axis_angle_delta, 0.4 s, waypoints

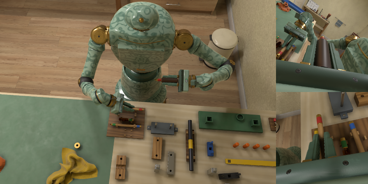R 517 -30 80, 0 81 -59, 100 0 1, 11. L 423 136 259, 2 -100 0, -93 -2 35, 25. Base. Camera 1042 39 1295, -46 -3 -89, -7 100 0

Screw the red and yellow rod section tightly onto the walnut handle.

right position: -7.2 2.5 13.7; rotation: -0.13 -0.03 0.99 1.5; gripper: 0.0
left position: 0.0 0.0 0.0; gripper: 0.0
base: 0.0 0.0 0.0
